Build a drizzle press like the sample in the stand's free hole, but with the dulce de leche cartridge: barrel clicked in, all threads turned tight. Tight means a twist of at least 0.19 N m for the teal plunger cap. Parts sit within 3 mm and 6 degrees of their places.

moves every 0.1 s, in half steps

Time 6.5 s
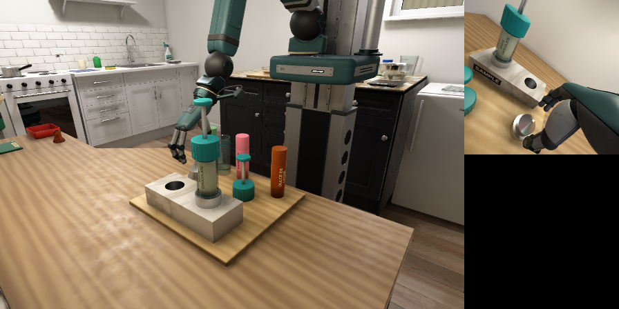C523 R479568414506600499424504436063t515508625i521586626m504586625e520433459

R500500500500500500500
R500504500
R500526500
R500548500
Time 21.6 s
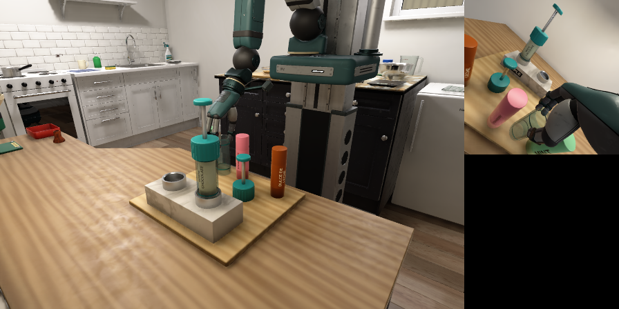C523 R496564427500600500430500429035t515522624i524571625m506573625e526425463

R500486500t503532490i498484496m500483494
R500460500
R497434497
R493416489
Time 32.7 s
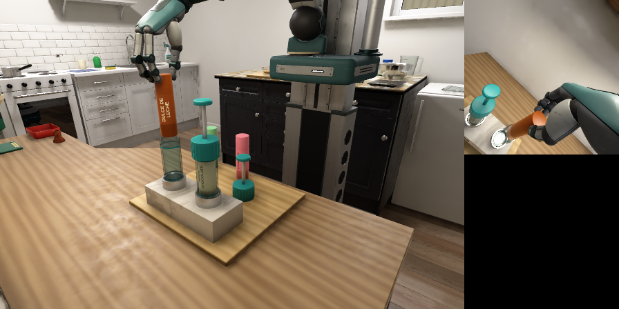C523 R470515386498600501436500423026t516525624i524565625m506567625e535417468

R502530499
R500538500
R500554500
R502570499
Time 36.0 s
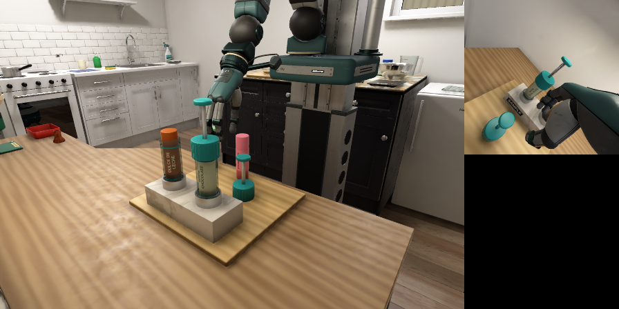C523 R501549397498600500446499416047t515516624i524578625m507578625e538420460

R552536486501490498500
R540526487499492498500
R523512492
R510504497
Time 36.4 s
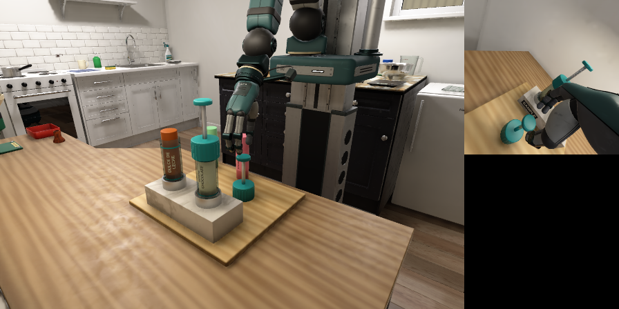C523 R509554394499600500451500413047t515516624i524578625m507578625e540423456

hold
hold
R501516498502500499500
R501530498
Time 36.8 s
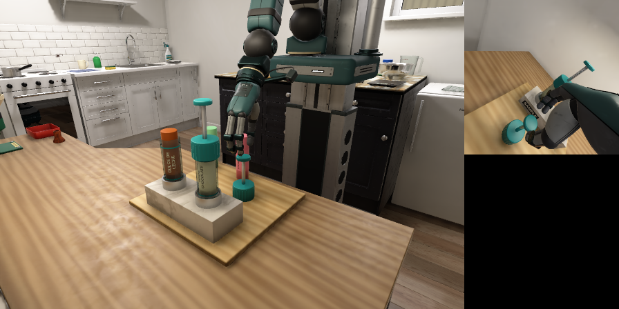C523 R510556394500600500451500413047t515516624i524578625m507578625e539424455

R501532498
R499526498500500500500
R500514500
hold
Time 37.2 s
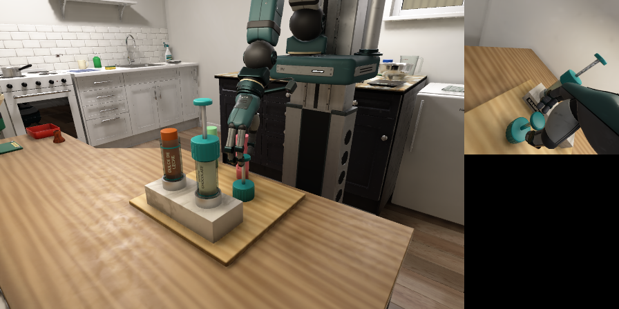C523 R510561394500600501451501413047t515516624i524578625m507578625e538428451

hold
R501500502t500505500i500496500m500496500
hold
Ri500496500m500496500
Rt500504500i500496500m500496500
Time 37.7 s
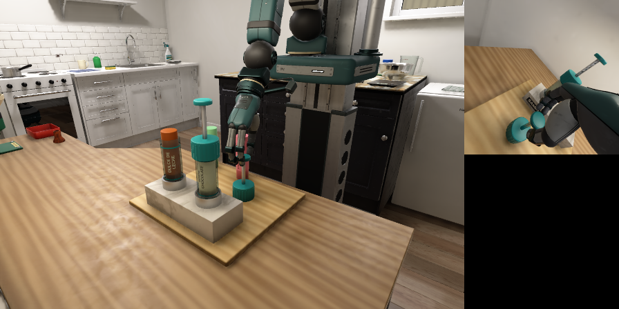C523 R510561394500600500451500413039t515520624i524574625m507574625e538428451

Rt500503500i500496500m500496500
Rt500503500i500496500m500496500
Rt500504500i500496500m500496500
Ri500496500m500496500
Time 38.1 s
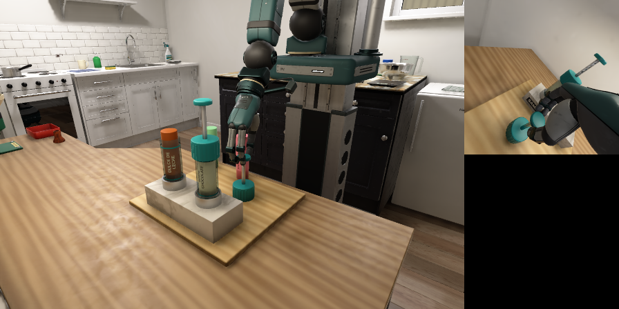C523 R510561394500600500451500413031t516523624i524569625m507570625e538428451

Rt500504500i500496500m500499500
Rt500499500i500496500m500501500
Rt500507498i500498499m500497499
Rt501515496i499495498m499493497
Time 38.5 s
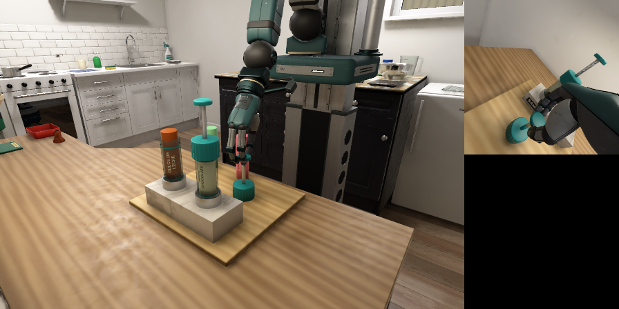C523 R510561394500600500451500413030t515523625i524567625m507569625e538428451

R500496500t501516496m499493498
R500470500t501514497i499494499
R500438500
R501412502m500493498
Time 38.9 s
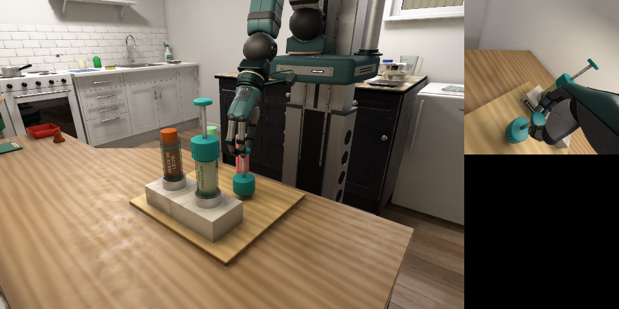C523 R510555394500600500451500413027t516526624i524567625m506569625e540423455

R500398500t501514497i499492498m500492498
R498392499t501516496m500491497
R494392500t501518495i499491498m500490497
R476398496500504500500t501519494i499491497
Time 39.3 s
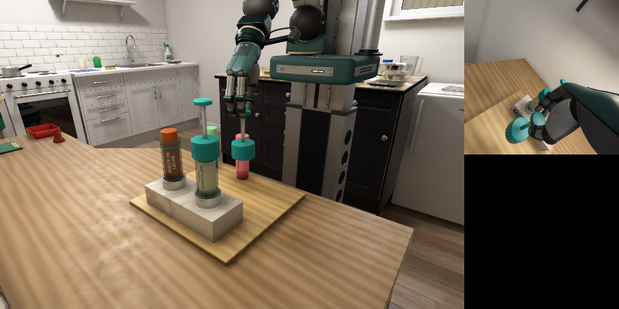C523 R509534394500600500451500413026t516526624i524567625m506568625e548411470

R454406492500508500500t501520494i499489497m500489496
R430424486500512500500
R411446485500514500500
R400464482502514499500
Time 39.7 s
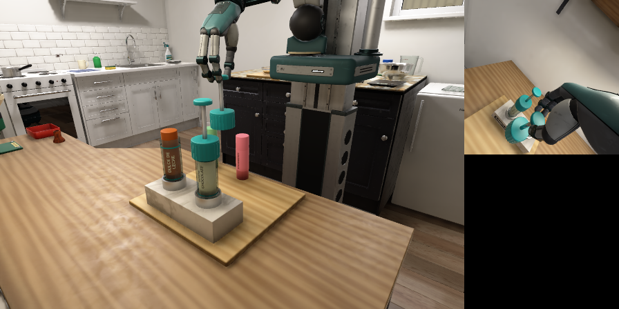C523 R495514391500600500444500417026t515526624i524566625m506568625e548409476

R395472481500514500500
R400480484500514500500
R414490488500512500500
R440508493499508502500
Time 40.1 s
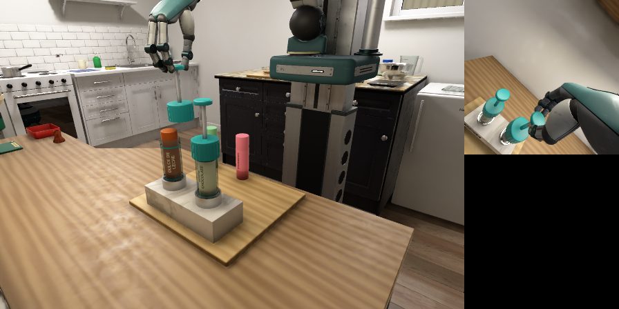C523 R474510387501600501436502423026t515526624i524566625m506568625e539414470

R464520497
R485516500
R496506501
hold
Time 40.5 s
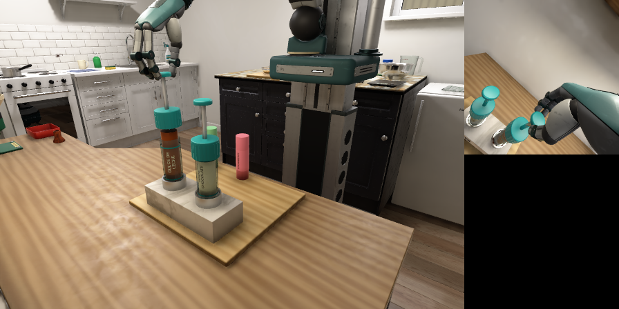C523 R470513387500600500435500424026t515526624i524566625m506568625e536416468

hold
R499514498
R501528498499498502500
R501534498
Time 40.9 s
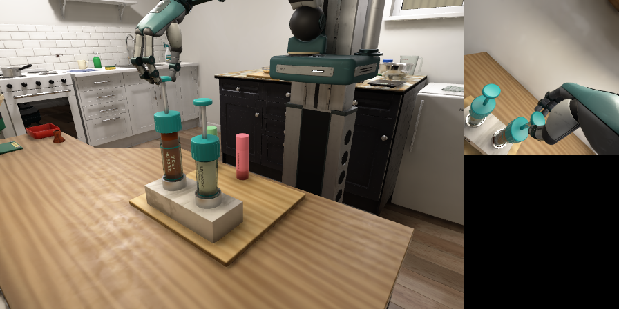C523 R470516386499600500435500424026t515526624i524566625m506568625e535417467

R502532499501498502500
R500530500
R500522500
R500512500
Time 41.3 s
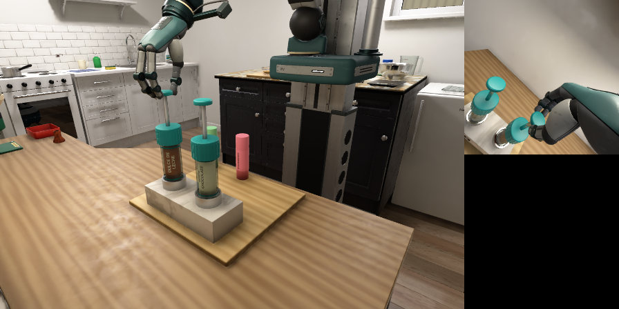C523 R470522386498600500436499423026t515526624i524566625m506568625e533419465

hold
R500506500
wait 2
R500504500t501510498i499495499m500495499
R500502500t500501500i500499500m500499500
Rt500498500i500502500m500502500
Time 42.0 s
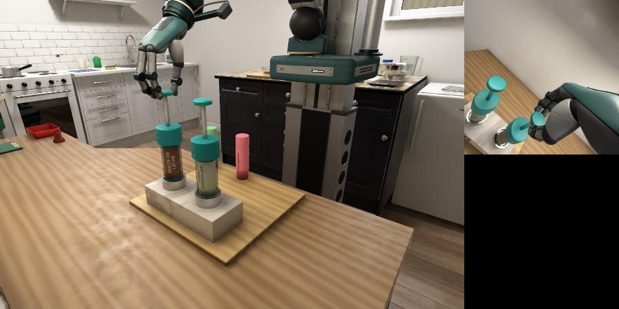C523 R470522386498600500436499423027t515525624i524566625m506568625e534419465

R500502500t500496500i500504500m500504500
Rt500491500i500511500m500510500
R500500500t500490500i500511500m500510500
Rt500494500i500507500m500506500
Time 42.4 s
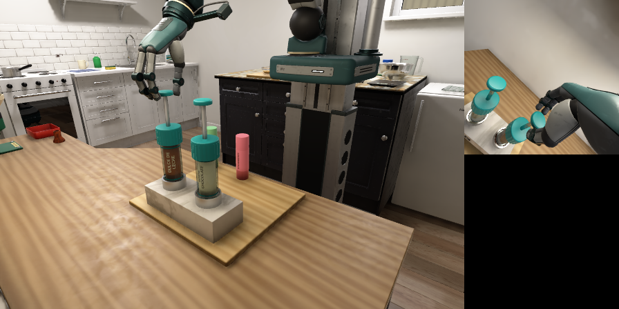C523 R470523386499600500436499423044t515518624i524576625m506577625e533419465

R500498500502496501500t500498500m500501500
R501500498517474510500
R504500493533448516500
R506502492543430519500
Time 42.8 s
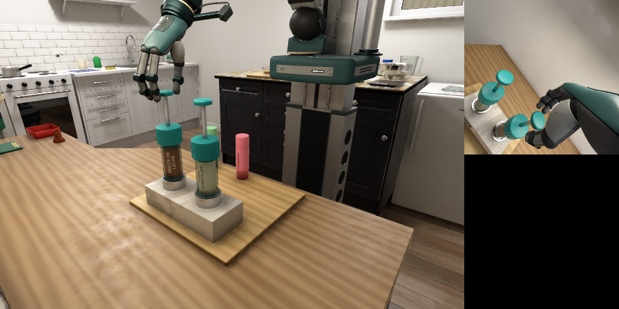C523 R470523386493599509447504415047t515515624i524578625m506578625e533420464

R507502494545420521500
R507502496545416519500
R508502498542416518500
R506502498540414516500
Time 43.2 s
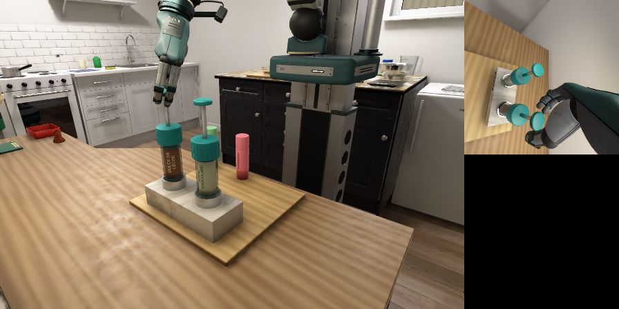C523 R470523386462588529508535407047t515515624i524578625m506578625e532424459

R506504500537412513500
R507504502536412511500
R504502505533410508500
R502500508532410504500
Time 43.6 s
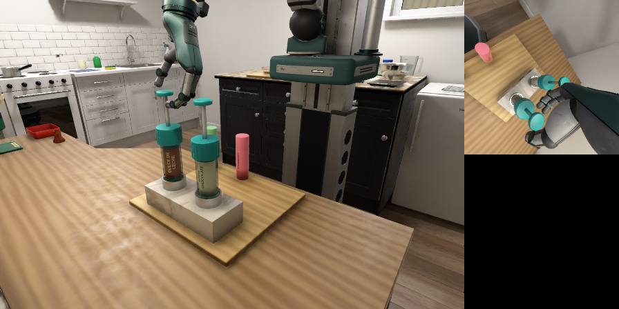C523 R471523386438577517558559443047t515515624i524578625m506578625e532427455

R500500508530410502500
R498500509527410499500
R496500509526412495500
R496498507521422492500
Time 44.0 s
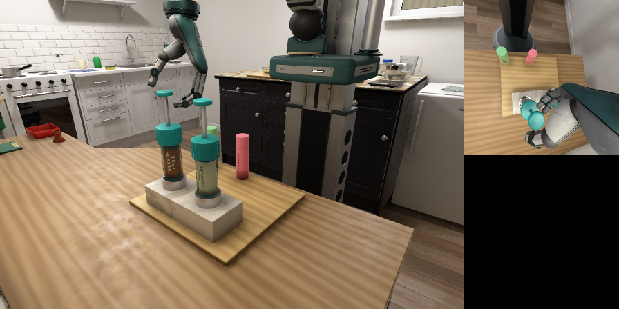C523 R471523386435576492576565497047t515515624i524578625m506578625e530430454

R495500505514438492500
R497500503507464496500
hold
hold
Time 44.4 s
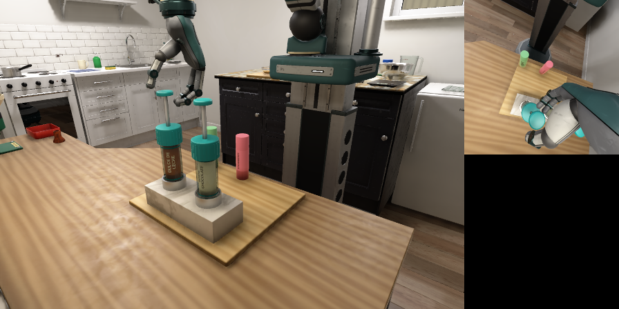C523 R470523387445580476573560532047t515515624i524578625m506578625e529431453

hold
Rt500506500i499495500m500495500
hold
R502498499i500495500m500495500
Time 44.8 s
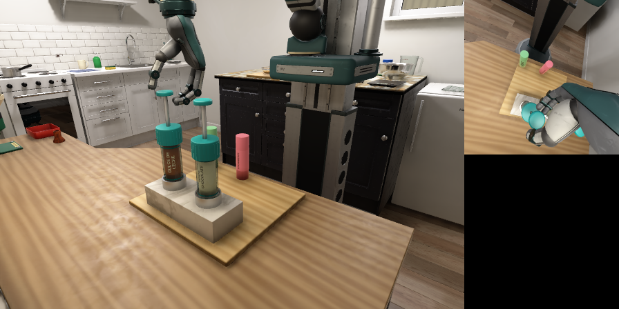C523 R470523387445580476573560532039t515520624i524574625m506574625e529431453

Rt500504500i500495500m500495500
R500500500t500504500i500496500m500495500
Rt500504500i500495500m500495500
Rt500504500i500495500m500495500
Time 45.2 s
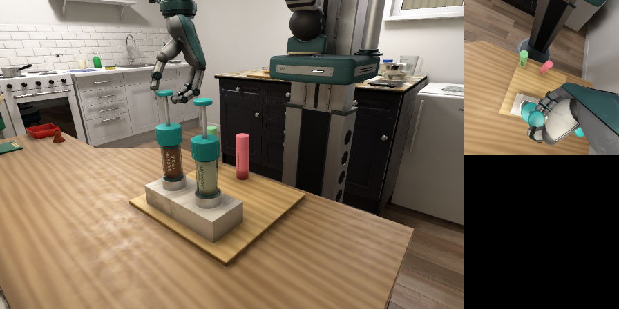C523 R471523387445580476573560532029t515524624i524569625m506568625e529431453

Rt500504500m500495500
Rt500504500i500495500m500495500
Rt500505500i500495500m500495500
Rt500505500i500495500m500495500
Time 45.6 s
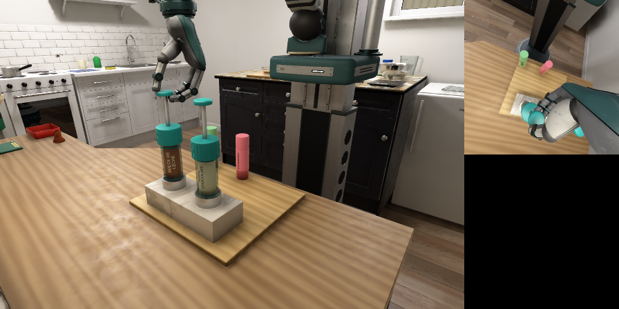C523 R471523387445580476573560532019t516528625i524563626m506562626e529431453

Rt499500500i500495500m500495500
Rt500504499i500498499m500498499
Rt501513496i499495498m500496497
Rt502521493i498493497m500493496
Rt502521493i498491497m500492496
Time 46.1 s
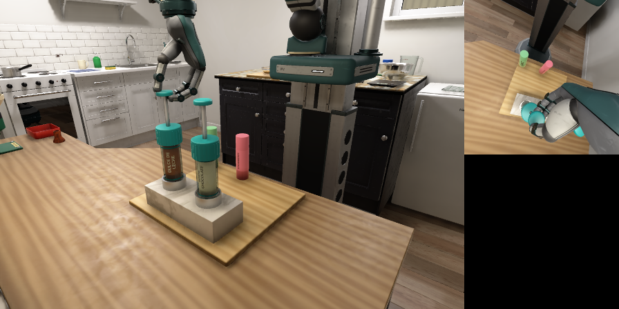C523 R471523387445580476573560531016t515530624i524562625m506561625e529431453

Ri498490497m499491496
Rm499490496
hold
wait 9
R501502502
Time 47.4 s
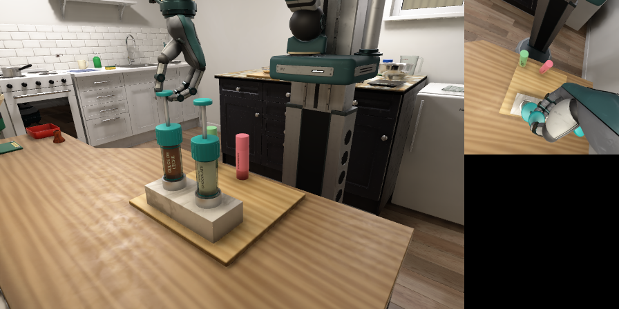C523 R471523387444579476573561531013t515532623i523561625m506560625e529431453

R502506501502504499500
R502508499502520499500
R503510497502540499500
R502510493501568498500
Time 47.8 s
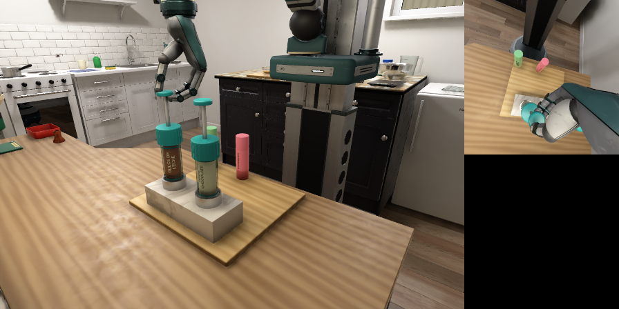C523 R471523387441579484577561519013t514532624i523560625m506559625e529432452

R501510489501592498500
R499510488501602498500
R494510487501606498500
R492510488501608498500
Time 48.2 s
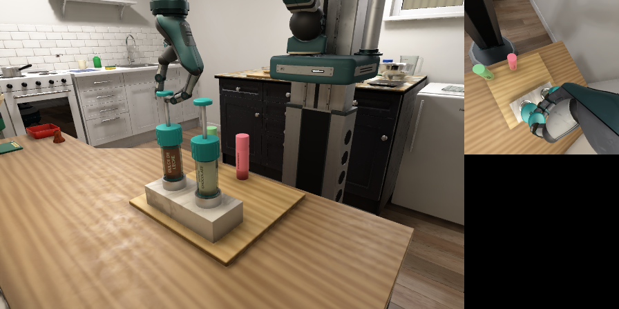C523 R471523386444580522574560470013t514531624i523559625m506559625e527439448

R491510490502610499500
R488510493502610499500
R486510495500610500500
R485510498500612500500
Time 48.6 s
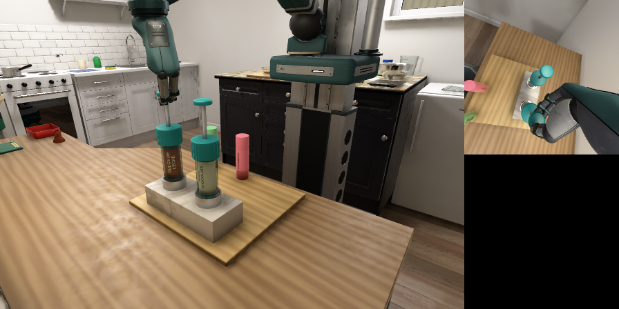C523 R470523385479580556529560426013t514531624i523559625m506559625e522447445

R485510500500614500500t505519494m499493496
R486510504500614500500
R487510506499612502500
R488510508499612502500
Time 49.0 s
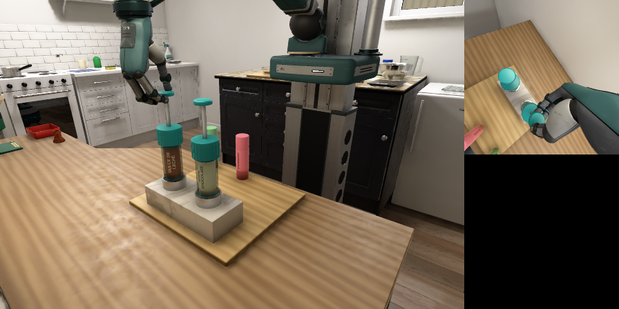C523 R469523386534580550456561434013t514531624i523559625m505559624e518449447

R491510511500612500500
R493510512500612500500
R495510512499610502500
R499510513499608502500
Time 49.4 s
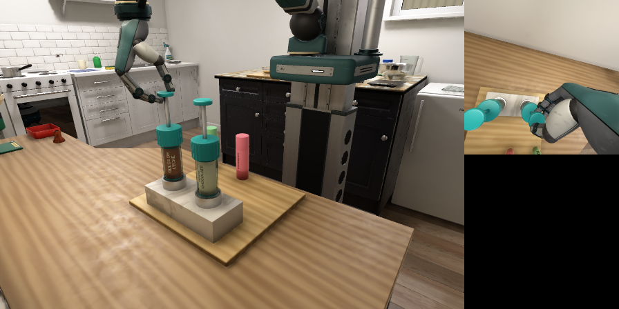C523 R468523386560580509421561489013t514531624i523559625m505559624e518443451

R502510514499608502500
R504510514500608500500
R508510512500606500500
R509510510500604500500
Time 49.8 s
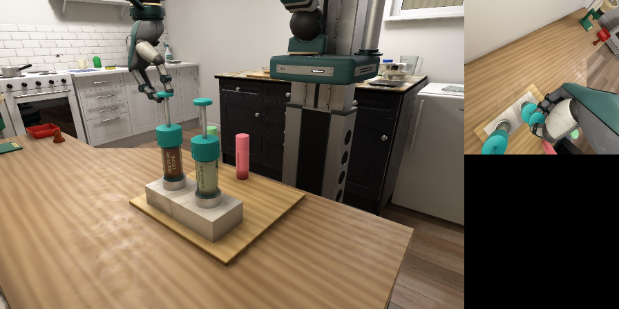C523 R469524387547580463437560549013t514531624i523559625m505559624e522434456

R510510508500602500500
R512510505500602500500
R513510503502600499500
R513510501501600498500
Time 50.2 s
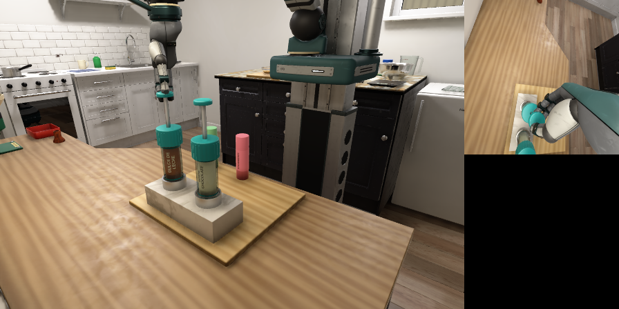C523 R469524388508579440488561579013t514531624i523559625m505559624e526429458

R512510499501596498500
R512510499501580498500t506519494
R508510498501560498500
R504510499503534497500
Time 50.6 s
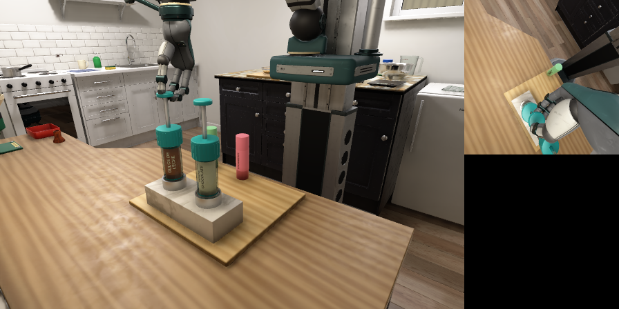C523 R470524388472579445535562571013t515531624i523559625m505559624e529428457

R502508499503512497500
hold
hold
R500506500t502510498i500496499m500496499
R500502500t499500500i500499500m500499500
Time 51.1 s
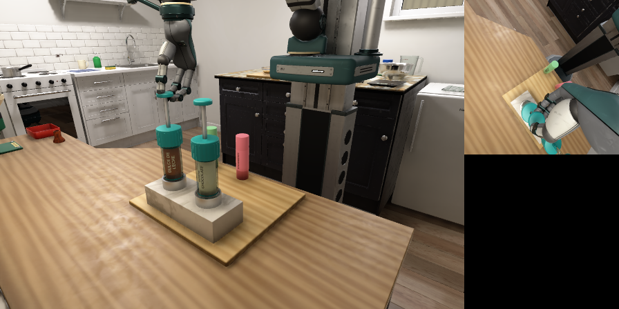C523 R470524388470579447538561569014t515531624i523560625m505559625e529428457

R500500500t500498500i500502500m500502500
R500498500t500496500i499504500m500504500
Rt501490500i500512500m500513500
Rt501482500i500518499m500520499
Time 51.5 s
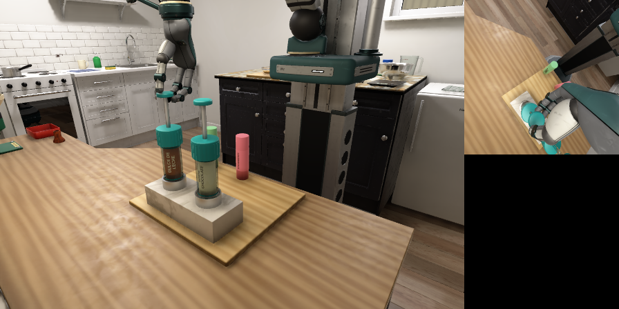C523 R470523388470580447539560570028t515524624i523568625m505567625e529428457

Rt501487501i501515500m501516500
R500500500500494500500t500494500i501507500m501507500
R497500503500460500500
R491500505500424500500i500499500
